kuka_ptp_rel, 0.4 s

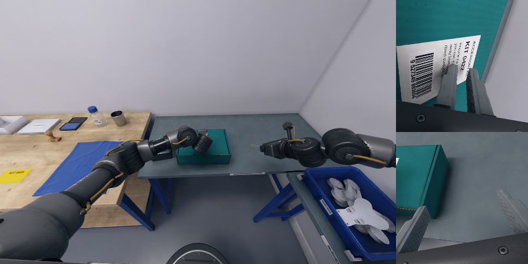R joints 85 63 -99 127 -34 -39 -68, 555 -281 1054, 72 27 -64, 35 -94 0, 90. L joints 60 6 -72 81 -48 -74 29, 663 1 964, 76 1 -65, 65 1 76, 14. Torso joints 822. Base. Camera 131 3 1522, 73 3 -69, 4 -100 0

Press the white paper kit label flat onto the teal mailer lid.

R: PTP_REL {A1 0.18, A2 0.18, A3 0.01, A4 0.62, A5 -0.26, A6 -0.37, A7 0.32}
L: PTP_REL {A1 -4.23, A2 -0.58, A3 7.51, A4 5.42, A5 -7.40, A6 -6.65, A7 0.90}
L: GRIP(14.2)
